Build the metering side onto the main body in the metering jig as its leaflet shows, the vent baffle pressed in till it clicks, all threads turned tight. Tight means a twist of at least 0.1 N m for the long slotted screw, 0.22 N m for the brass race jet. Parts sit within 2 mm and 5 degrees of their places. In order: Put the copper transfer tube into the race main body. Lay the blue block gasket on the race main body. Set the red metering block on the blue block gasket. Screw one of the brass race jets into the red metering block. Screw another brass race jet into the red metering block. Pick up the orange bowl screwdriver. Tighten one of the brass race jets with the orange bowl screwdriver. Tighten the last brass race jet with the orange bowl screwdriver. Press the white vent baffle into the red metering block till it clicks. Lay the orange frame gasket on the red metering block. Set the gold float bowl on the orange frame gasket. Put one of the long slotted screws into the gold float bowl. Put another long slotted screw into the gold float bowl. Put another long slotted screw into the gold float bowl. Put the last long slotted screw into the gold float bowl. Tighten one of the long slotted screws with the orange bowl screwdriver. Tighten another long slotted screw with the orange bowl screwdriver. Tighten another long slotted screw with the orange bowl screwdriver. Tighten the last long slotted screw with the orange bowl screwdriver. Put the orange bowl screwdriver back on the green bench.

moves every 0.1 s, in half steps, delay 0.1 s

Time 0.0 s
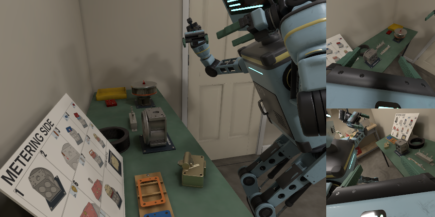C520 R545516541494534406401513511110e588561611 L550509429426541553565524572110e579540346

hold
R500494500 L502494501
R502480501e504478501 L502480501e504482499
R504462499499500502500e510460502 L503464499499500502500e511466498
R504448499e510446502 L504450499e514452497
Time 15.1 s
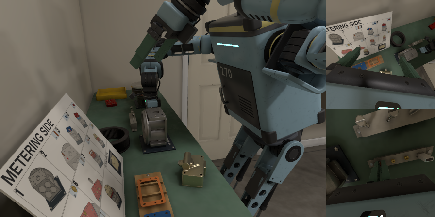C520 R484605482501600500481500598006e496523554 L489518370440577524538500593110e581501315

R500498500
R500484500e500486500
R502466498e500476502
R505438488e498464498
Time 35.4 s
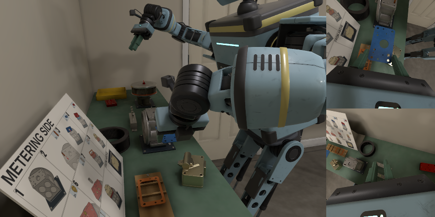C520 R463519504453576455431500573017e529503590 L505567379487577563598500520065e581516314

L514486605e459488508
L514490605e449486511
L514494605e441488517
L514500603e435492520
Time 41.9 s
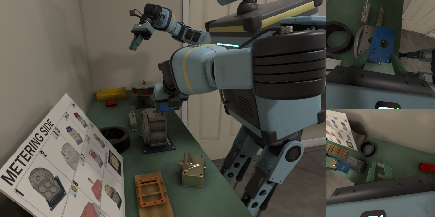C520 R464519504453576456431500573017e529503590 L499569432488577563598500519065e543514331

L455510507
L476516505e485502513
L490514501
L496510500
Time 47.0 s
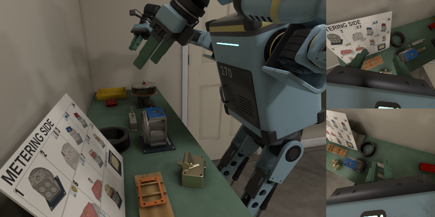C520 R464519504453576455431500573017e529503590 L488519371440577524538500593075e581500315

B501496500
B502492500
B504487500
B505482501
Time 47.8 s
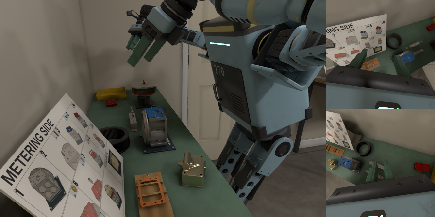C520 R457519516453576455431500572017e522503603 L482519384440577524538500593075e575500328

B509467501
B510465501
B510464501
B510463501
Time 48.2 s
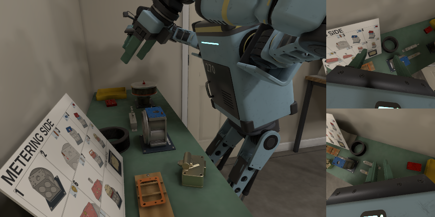C520 R450519530453576455431500572017e515503617 L476519398440577524537500593075e569500342

B510462501
B510462501
B509464501
B509465501
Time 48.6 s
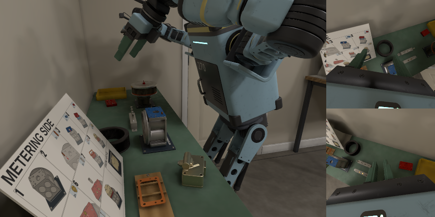C520 R442519545454576455431500572017e507503632 L468519413440577524537500593075e562500358

B509467501
B508469500
B507472500
B507475501
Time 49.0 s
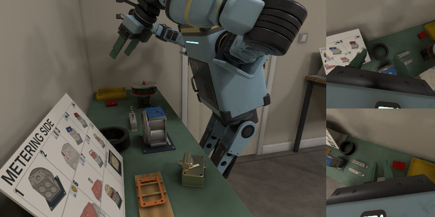C520 R436519558454576455430500572017e501503645 L462519425440577524537500593075e556500370

B506479501
B505483500
B503487500
B502491500
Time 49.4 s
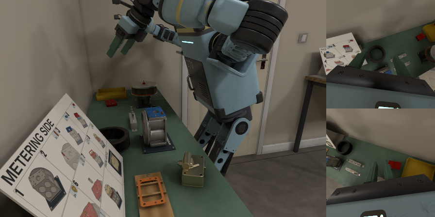C520 R432519565454576455430500572017e497503652 L459519432440577523537500593075e552500378

hold
hold
hold
hold
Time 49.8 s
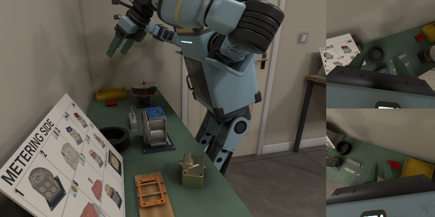C520 R432519565454576455430500572017e496503653 L459519433440577524537500593075e552500378

hold
hold
hold
hold
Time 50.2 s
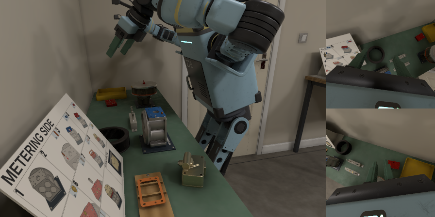C520 R432519566454576455430500572017e496503653 L459519433440577524537500593075e552500378

R494524504502490498540
R485550509504478498540
R479572513504470498540
R477584514506464496540
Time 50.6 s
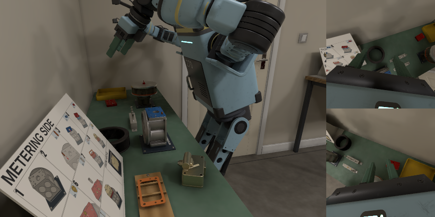C520 R429528567461578451421499561046e497506653 L459519433440577524537500593075e552500378

R475590516508460497540
R475592516506458496528
R475592516506460496500
R475592516504460498500e473518482
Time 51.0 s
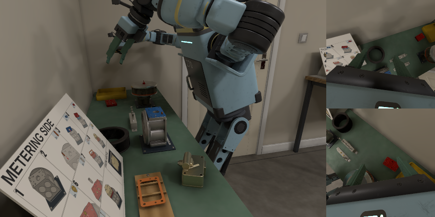C520 R424548571480582446406500535088e493512651 L459519433440577524537500593075e552500378

R475590516502460498500
R475588518500460500500
R477590516496460500500
R477590516494460500500
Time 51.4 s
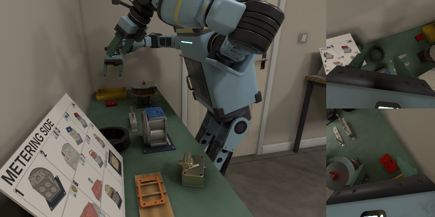C520 R418568574498581442400501505088e486518646 L459519433440577524537500593075e552500378

R475588516492460501500
R475586516492460501500
R479576515494464500500
R483564513496470500500
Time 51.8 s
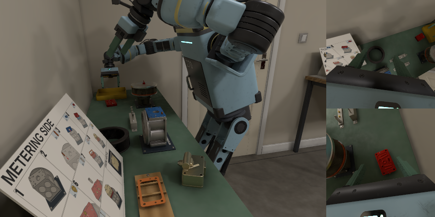C520 R413586577516578439403501476088e476527635 L459519433440577523537500593075e552500378

R487546511498480502500
R491528507498488502500
R496512504
R500506500500498500500
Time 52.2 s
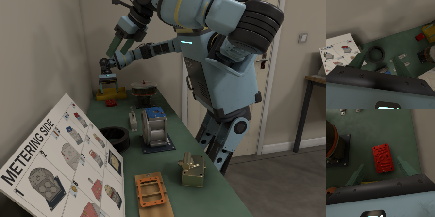C520 R411593579522576439406500466088e472532628 L459519433440577524537500593075e552500378

hold
R500500500
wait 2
R501508492
R503518480
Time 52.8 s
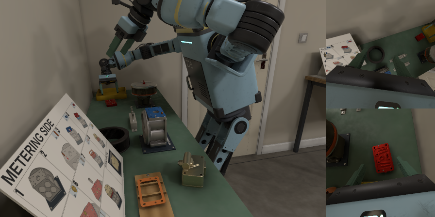C520 R411593579522576440406500465088e472532628 L459519433440577524537500593075e552500378

R506526470502498500500
R506530466e493506483
R506532468e493508483
R504530474
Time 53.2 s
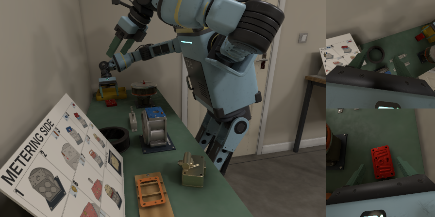C520 R412599572523577440407500464088e471534625 L459518433440577524537500593075e552500379

R503528484500498500500
R500518494
R500512500
hold
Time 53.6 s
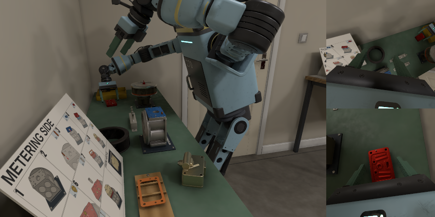C520 R413604570523577441407500463088e470536623 L459519433440577524537500593075e552500378

R500502500
hold
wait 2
R500500500500500500460
R500500500500500500460
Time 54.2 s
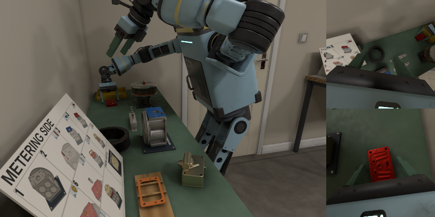C520 R413605570523577441407500464083e470537623 L459519433440577524537500593075e552500378

R500500500500500500461
hold
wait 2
R500494500
R500484500
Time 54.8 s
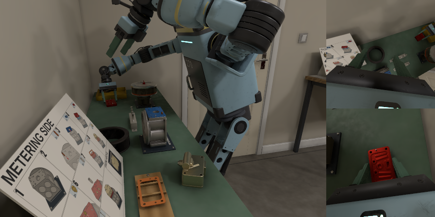C520 R413604570523577441407500464065e470536623 L459519433440577524537500593075e552500378

R500470500
R500460500
R498446500
R498432500
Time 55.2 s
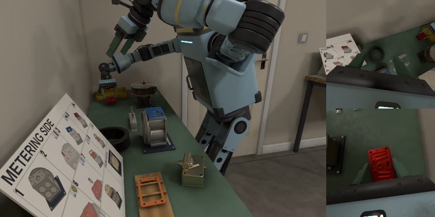C520 R413596570523577441407500463065e471533626 L459519433440577524537500593075e552500378

R500422500
R500420500
R500426498
R500436500
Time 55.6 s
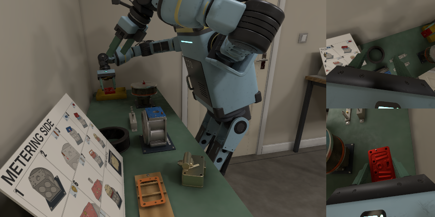C520 R413580570523577441407500464065e472526629 L459519433440577524537500593075e552500378

R500452500498500500500
R500468500
R500482500
hold
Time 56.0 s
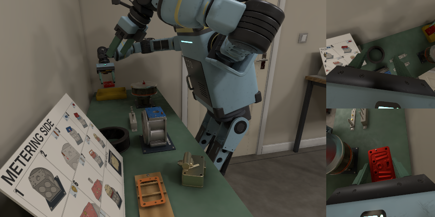C520 R413572570523577440407500464065e472523630 L459519433440577524537500593075e552500378

R500496500
R500498500e498492500
hold
hold
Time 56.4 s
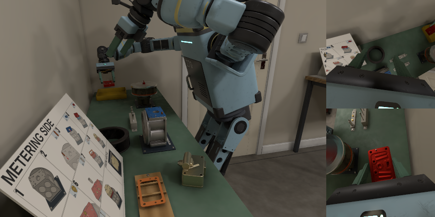C520 R413572570523577440407500464065e472522630 L459519433440577524537500593075e552500378

hold
B500501500
B499504500
B497509500
B495515500
